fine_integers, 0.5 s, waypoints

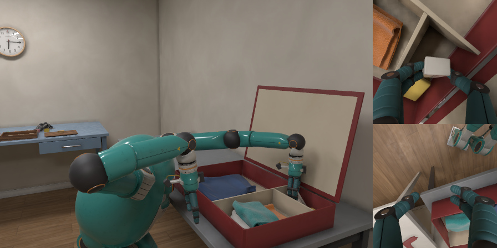R 309 -284 161, 13 5 -99, -30 96 1, 61, tips 0 -40 145, 12 39 147, -12 39 146. L 700 100 85, 6 4 -100, 41 91 6, 40, tips 0 29 145, 12 -28 146, -12 -30 147. Base. Camera 432 -1102 608, -18 97 -18, 98 18 0
30896,-28399,16059,-4488,29725,466,6125,0,-3979,14527,1151,3853,14655,-1151,3858,14634,69988,9981,8522,6551,30181,743,4026,0,2852,14469,1152,-2758,14601,-1151,-3011,14676,0,0,0

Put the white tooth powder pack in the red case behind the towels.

30915,-28382,16011,-4503,29757,541,6074,0,-3940,14531,1151,3846,14661,-1152,3852,14639,70006,9986,8510,6596,30073,702,4397,0,3085,14490,1152,-2966,14521,-1151,-3223,14596,9,-20,1
